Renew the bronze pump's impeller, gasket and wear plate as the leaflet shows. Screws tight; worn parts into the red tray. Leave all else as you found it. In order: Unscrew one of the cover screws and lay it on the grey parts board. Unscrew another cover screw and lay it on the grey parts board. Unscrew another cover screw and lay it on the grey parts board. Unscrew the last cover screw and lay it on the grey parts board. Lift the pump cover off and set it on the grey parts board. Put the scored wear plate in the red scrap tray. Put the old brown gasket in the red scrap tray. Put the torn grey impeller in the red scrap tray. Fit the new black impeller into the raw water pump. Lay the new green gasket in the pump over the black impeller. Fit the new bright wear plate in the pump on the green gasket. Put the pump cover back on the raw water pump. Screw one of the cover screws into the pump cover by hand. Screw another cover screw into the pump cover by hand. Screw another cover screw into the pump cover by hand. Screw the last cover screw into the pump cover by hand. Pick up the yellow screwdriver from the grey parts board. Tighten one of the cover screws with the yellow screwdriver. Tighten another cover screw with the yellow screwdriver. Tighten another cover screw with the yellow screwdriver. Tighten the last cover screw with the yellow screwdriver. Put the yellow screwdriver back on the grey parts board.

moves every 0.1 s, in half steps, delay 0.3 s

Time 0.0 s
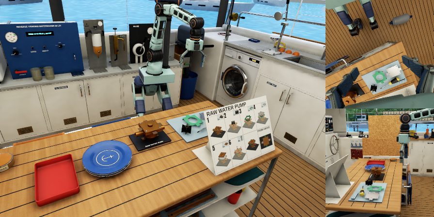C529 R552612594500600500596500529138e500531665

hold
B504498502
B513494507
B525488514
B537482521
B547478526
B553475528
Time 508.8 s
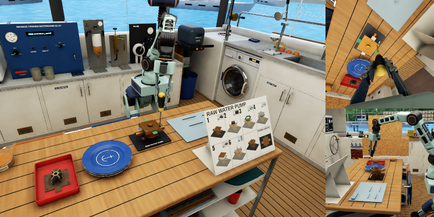C529 R501616483494596471598500479032e509541591

R502504500502524498500
hold
hold
R502504500500506498500
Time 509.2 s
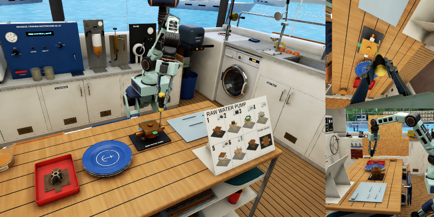C529 R501616483487596474589500454032e514544589

hold
hold
R502506500500516498500e516510493
R502506500500528498500
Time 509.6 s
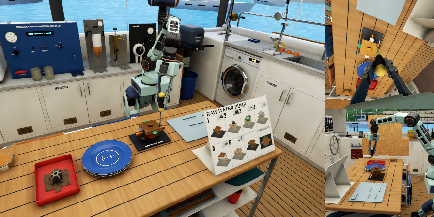C529 R501616483487596474588499453032e514544589

R504506500500532498500
R502506498502530498500
R502506498502520498500
hold
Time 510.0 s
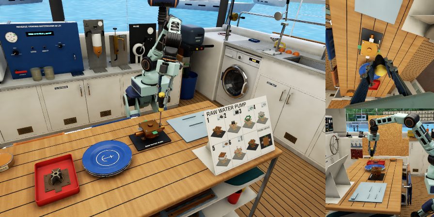C529 R502616483484596475582499443032e517546588

R502506500500506498500
hold
R502506500
R502506500500496498500
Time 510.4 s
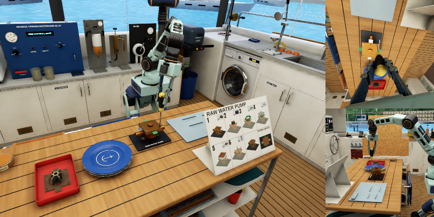C529 R502616483482596477577499436032e518547587

R502502502500488500500
R502480500500488500500
R502458500502490498500
R504452502504474498500
R510466503504454498500
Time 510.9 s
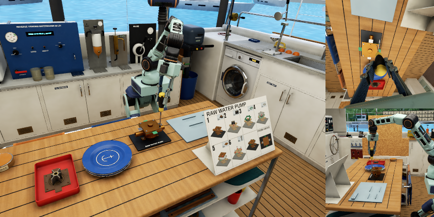C529 R502616483483596476580499440032e517546588

R518482505506440498500
R522492507508434497500
R526498504508428497500
R528500506508428499500
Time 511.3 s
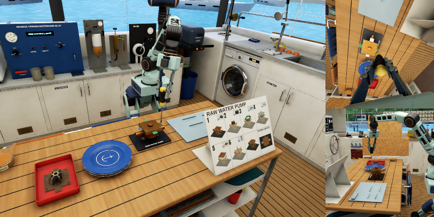C529 R503607484490596475592499461032e511543589

R535500508510430501500
R537500510510430501500
R539502512508428501500
R541500513506428504500e505512482
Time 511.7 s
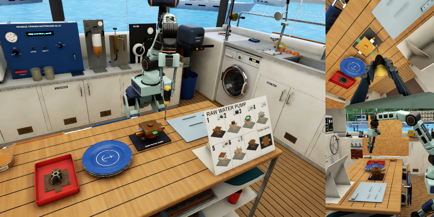C529 R509607485503598480599500513032e506543586

R543500517506430506500
R545502521506430506500
R542500525504430506500
R544500529505430508500
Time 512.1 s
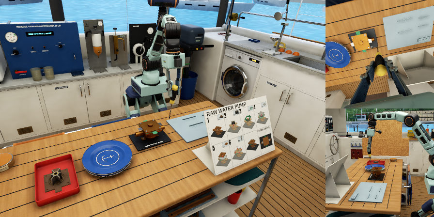C529 R518607488509599490578500562032e506545582

R548502535505428510500
R552508537503430512500
R563514540501432520500
R577520545500438528500
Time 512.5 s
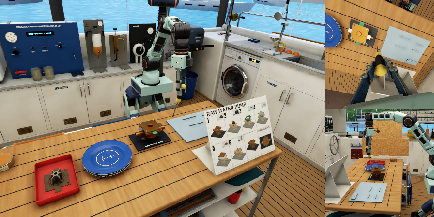C529 R528607493506600498536500593032e508546581

R591534550498446536500
R596544552493454543500
R595554550489464545500
R593562548485472545500e599544540
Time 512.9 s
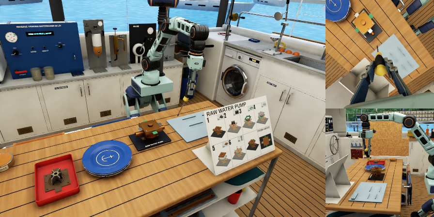C529 R543611503490599498487500599032e518548585

R587570544483478543500
R583574547481480543500
R577582549477480546500
R569586548475478544500
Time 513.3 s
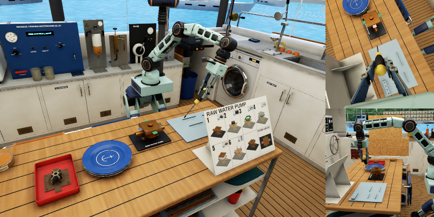C529 R563623513459590484462500593032e538557593

R561592548475478544500
R553596545475480542500
R540600535476482536500
R526596524480488527500
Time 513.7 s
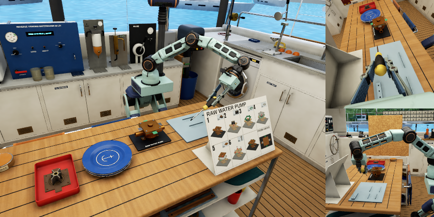C529 R579641524436567461448500585032e558576604

R511582511487494517500
R504570504493498509500
R500552502496500504500
R500540500
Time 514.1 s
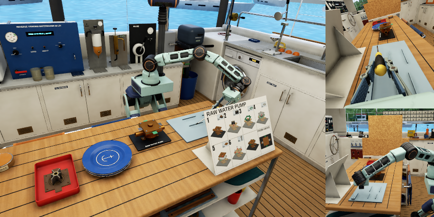C529 R587662530428542445439499579032e569599610

R500532500
R498526500
R500514500
hold
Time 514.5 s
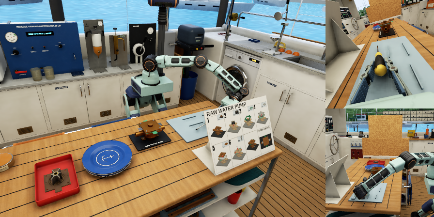C529 R587673531427538443439499579032e570608609

R500506500502500498500
hold
R500506500502500498513
hold
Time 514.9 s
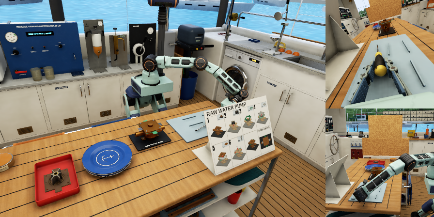C529 R587675531427537443439500579032e570609609

hold
hold
R500500500
R500482500
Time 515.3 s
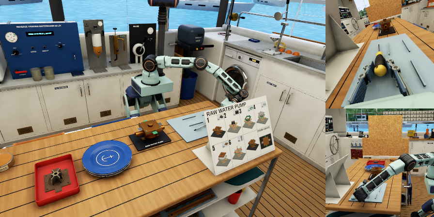C529 R587675531427537443439500579045e570609609

R500460500
R498446498502500498500
R494442494506500494524
R485434489511500485500
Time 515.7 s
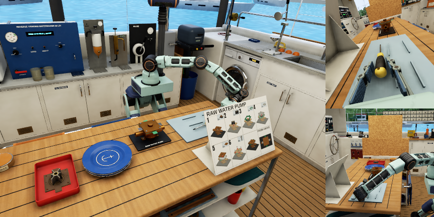C529 R587671531427538443439500579046e570606610

R477428483517500479500
R473424480520500475500e453386493
R475428480520500473500
R479438481517500477500
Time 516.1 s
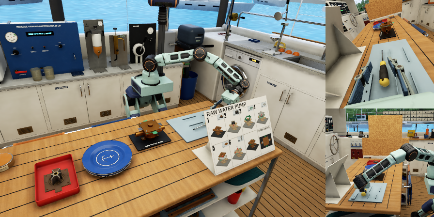C529 R584657528431549446438500579069e565587610

R485456487513500485500
R496480494508500493500
R498492498
hold
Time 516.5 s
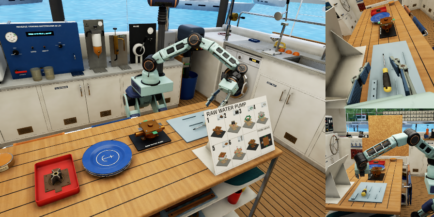C529 R580644525441566453438500578070e555569607

hold
hold
hold
hold
